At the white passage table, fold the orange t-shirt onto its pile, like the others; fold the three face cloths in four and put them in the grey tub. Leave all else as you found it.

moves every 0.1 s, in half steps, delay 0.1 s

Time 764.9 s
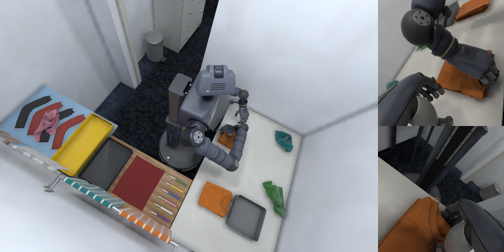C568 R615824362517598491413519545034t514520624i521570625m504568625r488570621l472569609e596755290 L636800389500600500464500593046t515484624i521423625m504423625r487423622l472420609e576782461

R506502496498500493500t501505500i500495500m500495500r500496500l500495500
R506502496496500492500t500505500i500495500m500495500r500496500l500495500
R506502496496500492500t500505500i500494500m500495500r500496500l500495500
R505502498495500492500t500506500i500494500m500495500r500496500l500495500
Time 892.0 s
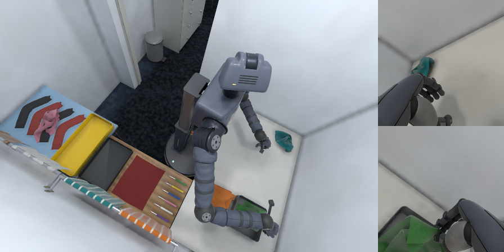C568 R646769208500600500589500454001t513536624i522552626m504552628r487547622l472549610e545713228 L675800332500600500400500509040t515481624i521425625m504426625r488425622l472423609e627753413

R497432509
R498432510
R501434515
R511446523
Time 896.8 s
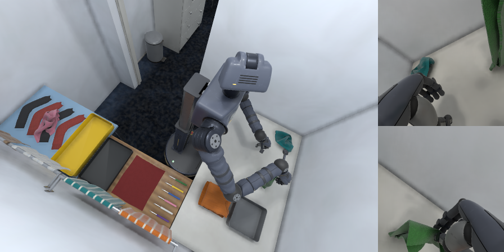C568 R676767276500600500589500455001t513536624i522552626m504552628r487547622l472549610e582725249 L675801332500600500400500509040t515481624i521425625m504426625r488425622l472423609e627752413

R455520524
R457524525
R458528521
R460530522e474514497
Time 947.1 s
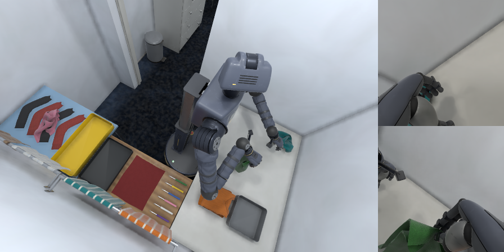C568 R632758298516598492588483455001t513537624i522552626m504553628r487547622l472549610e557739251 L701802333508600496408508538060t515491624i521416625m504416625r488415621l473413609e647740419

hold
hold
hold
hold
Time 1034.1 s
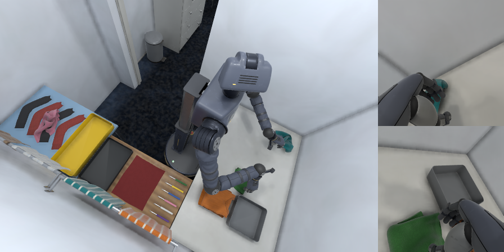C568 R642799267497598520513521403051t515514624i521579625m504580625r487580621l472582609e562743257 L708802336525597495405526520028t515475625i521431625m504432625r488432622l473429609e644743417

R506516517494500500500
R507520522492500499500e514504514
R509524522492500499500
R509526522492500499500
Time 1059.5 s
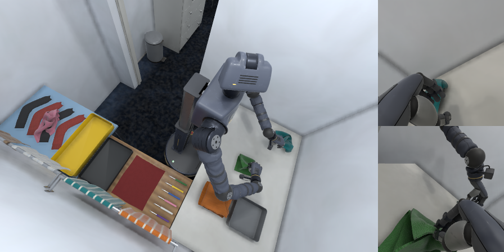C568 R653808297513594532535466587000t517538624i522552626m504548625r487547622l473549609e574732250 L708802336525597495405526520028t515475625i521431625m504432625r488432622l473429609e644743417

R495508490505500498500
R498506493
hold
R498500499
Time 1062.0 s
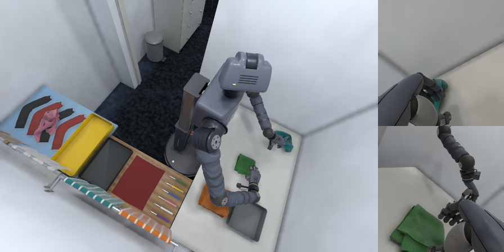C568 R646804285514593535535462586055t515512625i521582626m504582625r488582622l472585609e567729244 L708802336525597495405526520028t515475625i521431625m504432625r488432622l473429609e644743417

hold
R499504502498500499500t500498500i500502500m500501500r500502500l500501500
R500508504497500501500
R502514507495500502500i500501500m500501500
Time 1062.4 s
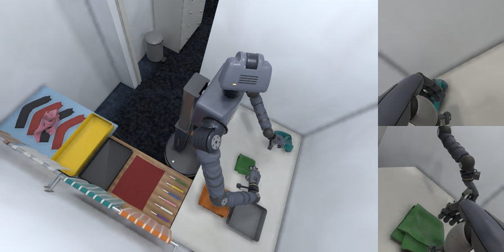C568 R646804284514593534535463586057t515511625i521583626m504583625r488583622l472585609e567729243 L708802336525597495405526520028t515475625i521431625m504432625r488432622l473429609e644743417

R504520508493500502500
R503524510492500504500
R503526514492500504500
R504526512490500503500
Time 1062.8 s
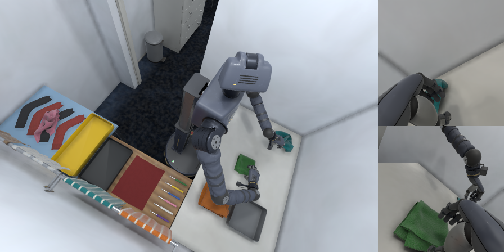C568 R647809286512595530536468588058t515510625i521583626m504583625r488584622l472586609e569730245 L708802336525597495405526520028t515475625i521431625m504432625r488432622l473429609e644743417

R502526511490500503500
R503524510492500504500e516500508
R504522508492500504500
R504514508
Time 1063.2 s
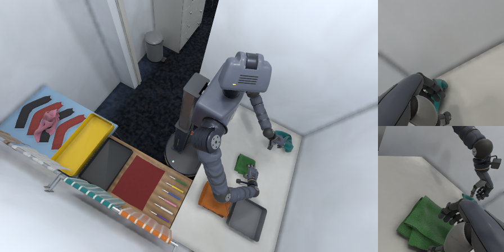C568 R647815288509597523536475590058t515510625i521583626m504583625r488584622l472586609e572731248 L708802336525597495405526520028t515475625i521431625m504432625r488432622l473429609e644743417

R502510505496500500500
hold
hold
hold
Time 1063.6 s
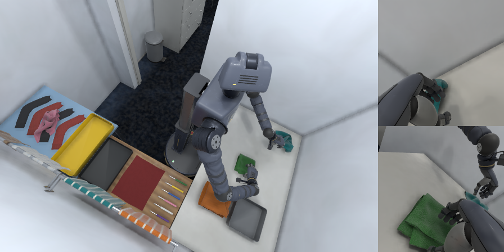C568 R648817289509597521537477590058t515510625i521583626m504583625r488584622l472586609e573731249 L708802336525597495405526520028t515475625i521431625m504432625r488432622l473429609e644743417

R500502500
R500506500
R499510502
R499514502
R499518502
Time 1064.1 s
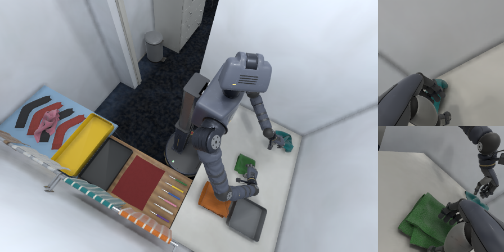C568 R648818289509597521537477590058t515510625i521583626m504583625r488584622l472586609e574732250 L708802336525597495405526520028t515475625i521431625m504432625r488432622l473429609e644743417

R499518502
R500518500
R502516501
R500510500
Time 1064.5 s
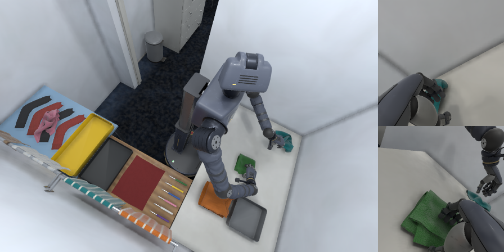C568 R648822289509597521536477590058t515510625i521583626m504583625r488584622l472586609e575734253 L708802336525597495405526520028t515475625i521431625m504432625r488432622l473429609e644743417

R500506500
R498508499502500501500
hold
hold
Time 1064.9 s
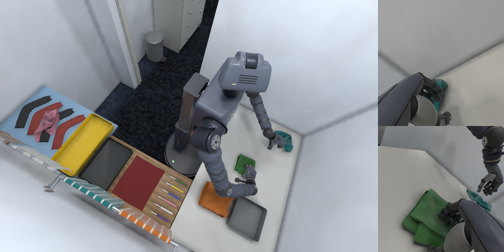C568 R648823289509597521537477590058t515510625i521583626m504583625r488584622l472586609e576735254 L708802336525597494406526520028t515475625i521431625m504432625r488432622l473429609e644743417

R499508502503500499500t500504500i500496500m500496500r500496500l500496500
R500508504t500505500i500495500m500495500r500495500l500495500
R500508506505500498500m500495500r500495500l500496500
R502508507i500495500m500495500r500495500l500496500
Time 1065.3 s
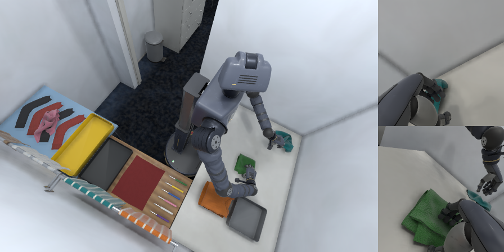C568 R648823289509597521537477590055t516511624i521580626m504580625r488581622l472582609e576735255 L708802336525597494406526520028t515475625i521431625m504432625r488432622l473429609e644743417

R500508506507500498500t499505500i500495500m500495500r500495500l500496500
R499508508508500496500t499505500i500494500m500495500r500495500l500496500
R499508508508500496500t499505500i500494500m500495500r500495500l500496500
R499508508508500496500t500505500i500494500m500495500r500495500l500496500
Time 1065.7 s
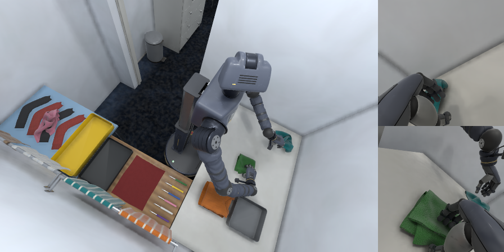C568 R649823290510596525536473589047t515513624i521575626m504575625r488574622l472577609e576736256 L708802336525597494405526520028t515475625i521431625m504432625r488432622l473429609e644743417

R500508506508500496500t500505500i500494500m500495500r500495500l500495500
R500508506508500496500t500505500i500493500m500495500r500495500l500495500
R499508508510500497500t500505500i500493499m500495500r500495500l500495500
R499508508510500497500t500505500i500493499m500495500r500495500l500495500
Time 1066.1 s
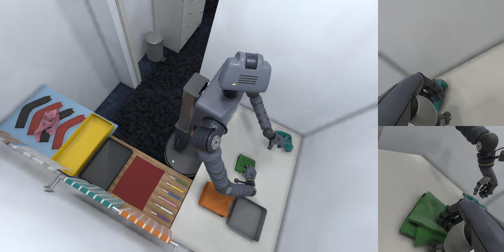C568 R649823291512595529536469588036t515518624i521568626m504569625r488568622l472571609e576737257 L708802336525597494405526520028t515475625i521431625m504432625r488432622l473429609e644743417

R499508508510500497500t500504501i500493500m500495500r500495500l500495500
R500508506507500498500t500504501m500495500r500495500l500495500
R499508508t500504501i500494500m500494500r500495500l500494500
R499508508t500506500i500492499m500494500r500495500l500494500
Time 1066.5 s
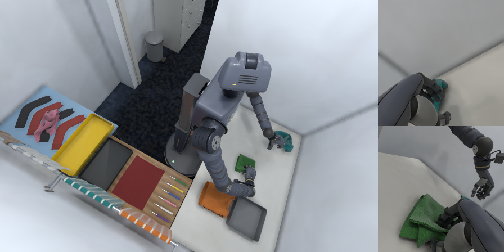C568 R649823292514593534535463586025t515523624i521562626m504563626r488562622l472565609e577738260 L708802336525597495405526520028t515475625i521431625m504432625r488432622l473429609e644743417

R500508506t500507500i499492499m500494500r500495500l500494500
R500508506t500508499i499491499m500493499r500494500l500494500
R499508508t500503500i499496499m500493499r500494500l500494500
R501508509m500492498r500494499l500494500
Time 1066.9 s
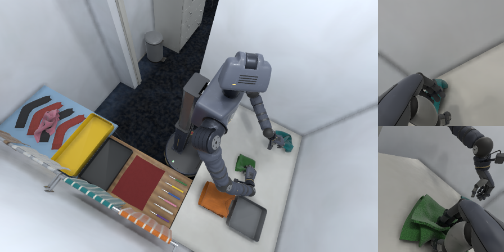C568 R650823293514593534535463586018t514525625i521558627m504558627r488556622l472557609e578738261 L708802336525597495405526520028t515475625i521431625m504432625r488432622l473429609e644743417

Rt501503499m500492498r500493499l500494500
R500510506i500498499m500492499r500494499
Rt502523494i500488496m501494497
R499510504t504540485i499479491m501490494
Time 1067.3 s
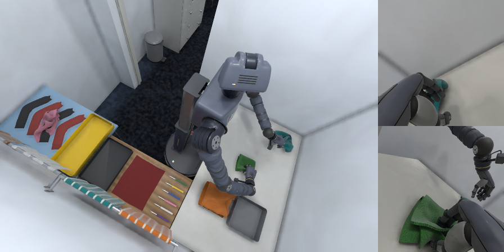C568 R650823294514593534535463586017t514523625i521557626m503553627r487550622l472550610e578738261 L708802336525597494406526520028t515475625i521431625m504432625r488432622l473429609e644743417

Rt507551474i498473486m501487491
hold
R499506502500500500500t508547475i499472486m503485492
Rt508547475i498471486
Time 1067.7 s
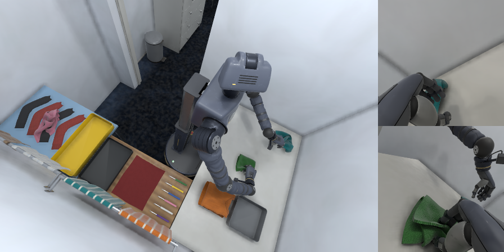C568 R650823294514593535535463586009t513530624i520555626m501553625r487549622l472549610e578738261 L708802336525597495405526520028t515475625i521431625m504432625r488432622l473429609e644743417

Rm504485493
Rt508548474i497470485m504484492
Rt508549474m503483492
hold
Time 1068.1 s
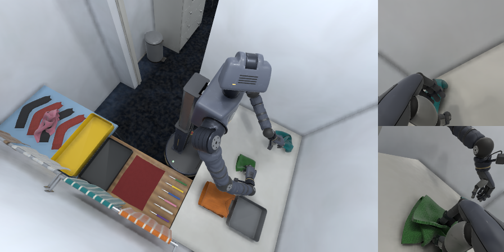C568 R650823294515593535535462586008t514530624i522554626m504552626r487549622l472549610e578738261 L708802336525597495405526520028t515475625i521431625m504432625r488432622l473429609e644743417

Ri496470484m501482491
R497504503t507550473
R497498503i496469484
R497492501
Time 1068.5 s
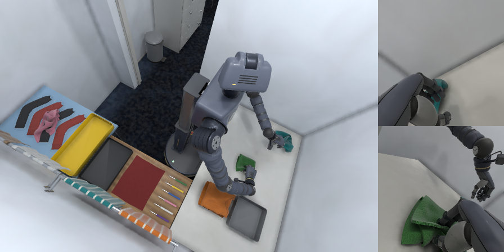C568 R650822294515593535535462586008t514530625i522554627m503552627r487549622l472549610e578738261 L708802336525597495405526520028t515475625i521431625m504432625r488432622l473429609e644743417

R497486501500502500500m502482490
R497478501t508551472e486488474
R498472499500502500500
R501470498
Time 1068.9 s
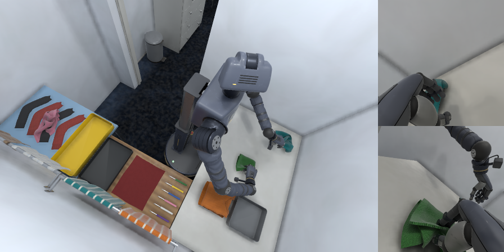C568 R650818295515593534536463586007t514530625i522553626m504552627r487549622l472549610e575737257 L708802336525597495405526520028t515475625i521431625m504432625r488432622l473429609e644743417

R500472500502502501500
R500474500
R500478500500502500500
R500482500
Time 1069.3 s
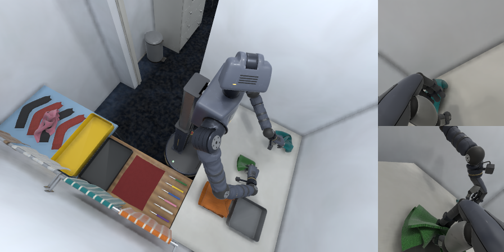C568 R650813295515593535537462585007t514530625i522553626m504552627r487549622l472549610e572735252 L708802336525597495405526520028t515475625i521431625m504432625r488432622l473429609e644743417

R500488500500502500500
hold
hold
hold
hold
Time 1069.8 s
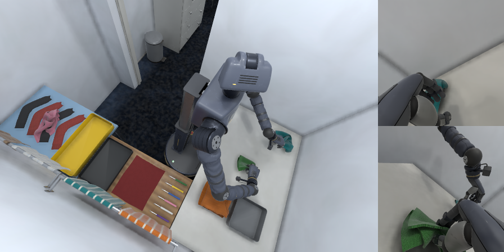C568 R650811295516593535538462584007t514530625i522553626m504552627r487549622l472549610e570734250 L708802336525597495405526520028t515475625i521431625m504432625r488432622l473429609e644743417

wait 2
R500488500497502501500
R500476500497504501500
R499464497497506503500
R497456497494506504500t508551472
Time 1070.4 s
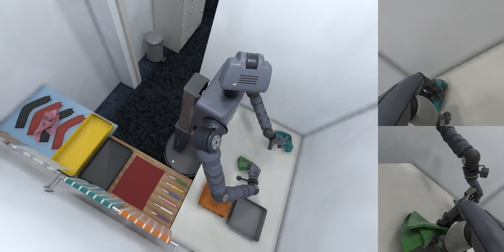C568 R650807294515593533540464584007t514530625i522553626m504552627r487549622l472549610e569732248 L708802336525597495405526520028t515475625i521431625m504432625r488432622l473429609e644743417

R498444493492508504500e486458457
R497436490492510504500e488450453
R497434486492512504500e487446455
R494440483493512506500e487446459
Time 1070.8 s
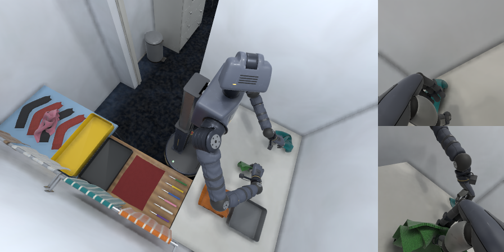C568 R649794292515595526546470583007t514530625i522553626m504552627r487549622l472549610e566724239 L708802336525597495405526520028t515475625i521431625m504432625r488432622l473429609e644743417

R495450479494518504500
R496460477497524503500
R495468473499528504500i496470484
R496470464499530504500
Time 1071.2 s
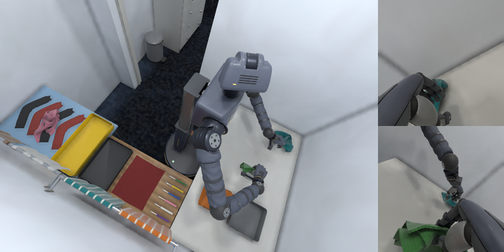C568 R648784287516597520559474576007t513530625i522552626m504552627r487550622l472549610e562713231 L708802336525597494405526520028t515475625i521431625m504432625r488432622l473429609e644743417

R495472456499530502500
R495472451499530502500t510552471r502492496
R495474445499530502500e480448478
R494476440497530501500
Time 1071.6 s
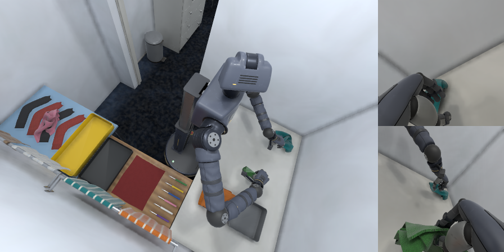C568 R647778277518597516576476561007t511529625i522551626m504552627r487549622l472549610e557704225 L708802335525597495405526520028t515475625i521431625m504432625r488432622l473429609e644743417

R495478438497530501500
R495480438499530502500
R495484438499530504500
R495488438499530504500
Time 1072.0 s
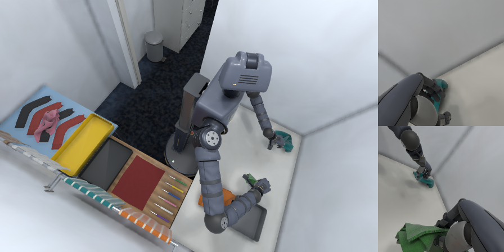C568 R646773263520597510588477543007t510529625i521550626m504552627r487549622l472549610e552694222 L708802336525597495405526520028t515475625i521431625m504432625r488432622l473429609e644743417

R495492438499530502500
R494496440500532500500
R494498442499532497500
R495500445499530497500
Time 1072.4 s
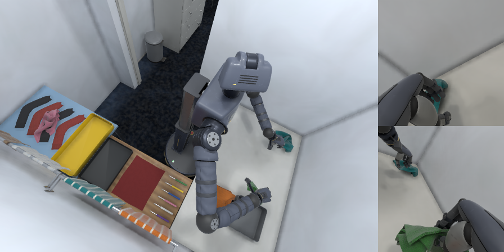C568 R645772250521598505595478521007t508529625i521550625m504552627r487550622l472549610e544696221 L708802335525597495405526520028t515475625i521431625m504432625r488432622l473429609e644743417

R495500443499530497500
R495500443500532496500
R495500445500532496500
R495500445500530496500
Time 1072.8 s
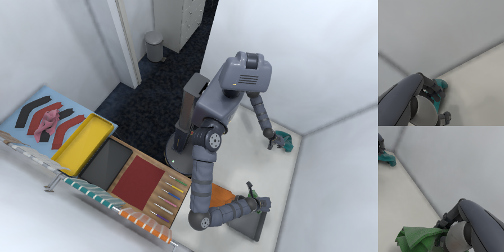C568 R644772237524597499597476499007t507529625i521549625m504552627r487550623l472549610e537701223 L708802336525597495405526520028t515475625i521431625m504432625r488432622l473429609e644743417

R495502443498530495500t514553472
R495502443498530495500
R497502444500530496500
R497502445500530496500
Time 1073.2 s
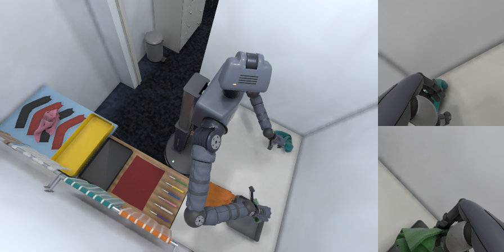C568 R644772224527596493593472477007t506529625i521548625m504552627r487551623l472549610e532706225 L708802336525597495405526520028t515475625i521431625m504432625r488432622l473429609e644743417

R495504449500528496500
R497504456499524497500
R497502467499518497500
R498502478499512497500
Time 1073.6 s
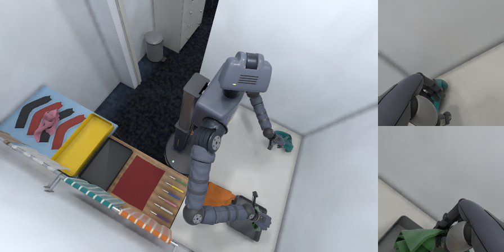C568 R643773213527595487587470460006t505529624i521548625m504552627r487552623l472549610e532710227 L708802335525597495405526520028t515475625i521431625m504432625r488432622l473429609e644743417

R500500489
R501500498500502500500t517553472
R500500500500502500500
hold
